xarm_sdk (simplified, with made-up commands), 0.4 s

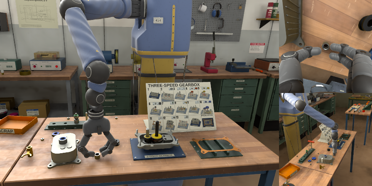R 881 -393 22, 0 0 -100, -38 92 0, 23, tips 0 -23 159, 15 22 160, -15 22 160. Base. Camera 1659 -273 552, -95 6 -31, 6 100 2
arm.set_servo_cartesian([881.5, -392.5, 21.6, -179.8, 0.0, -157.4])
arm.set_gripper_position(128)
arm.move_thumb(0.0, -23.4, 158.6)
arm.move_index(15.2, 22.1, 159.7)
arm.move_middle(-15.2, 22.1, 159.8)
base.move(0.0, 0.0, 0.0)

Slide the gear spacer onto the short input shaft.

arm.set_servo_cartesian([880.7, -392.7, 16.1, -179.8, -0.1, -157.9])
arm.set_gripper_position(130)
arm.move_thumb(0.0, -23.9, 157.9)
arm.move_index(15.2, 22.2, 159.6)
arm.move_middle(-15.2, 22.2, 159.6)
